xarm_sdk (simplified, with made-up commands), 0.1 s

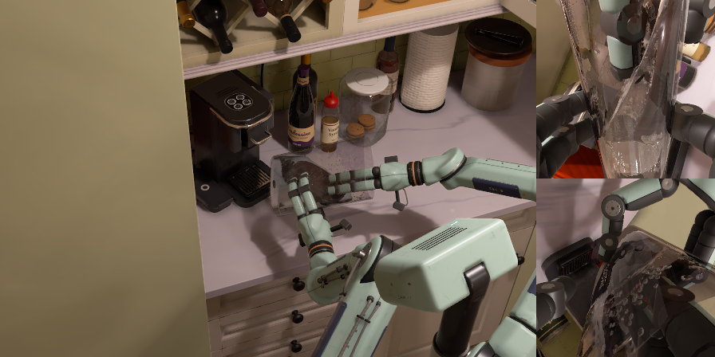R 679 -210 188, 51 80 -32, -46 57 68, 52, tips 0 -62 177, 15 20 191, -15 5 188. L 710 -137 166, 96 -26 11, -3 -46 -89, 62, tips 0 44 176, 15 -41 178, -15 -39 177. Camera -493 481 1493, 67 -28 -69, -39 -92 0
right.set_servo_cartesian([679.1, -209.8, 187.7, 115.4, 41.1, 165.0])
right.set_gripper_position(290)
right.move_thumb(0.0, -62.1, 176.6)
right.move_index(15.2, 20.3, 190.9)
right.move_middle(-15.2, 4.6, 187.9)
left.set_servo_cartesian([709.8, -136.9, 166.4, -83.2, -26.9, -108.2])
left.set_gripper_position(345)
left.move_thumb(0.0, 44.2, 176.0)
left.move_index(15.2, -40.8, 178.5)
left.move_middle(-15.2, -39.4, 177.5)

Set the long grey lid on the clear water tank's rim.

right.set_servo_cartesian([674.4, -216.4, 191.3, 117.5, 40.9, 166.3])
right.set_gripper_position(277)
right.move_thumb(0.0, -61.3, 176.7)
right.move_index(15.2, 18.1, 190.9)
right.move_middle(-15.2, 7.3, 188.2)
left.set_servo_cartesian([709.7, -136.8, 169.7, -82.7, -26.9, -108.5])
left.set_gripper_position(263)
left.move_thumb(0.0, 12.2, 167.8)
left.move_index(15.2, -18.8, 173.1)
left.move_middle(-15.2, -18.8, 172.8)
